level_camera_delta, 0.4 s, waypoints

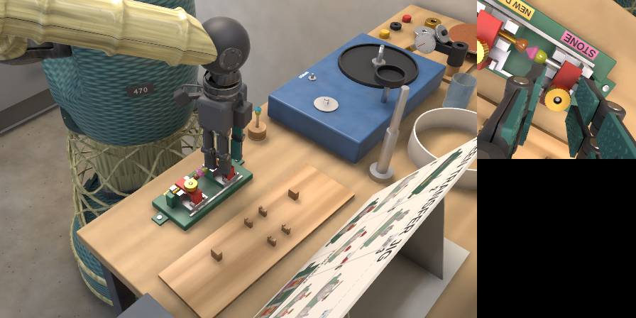R -23 622 671, 0 100 0, 47 0 88, 32. Camera 697, 1 68 73, 100 -1 0

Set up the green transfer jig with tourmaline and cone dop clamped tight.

R500501500501398500500
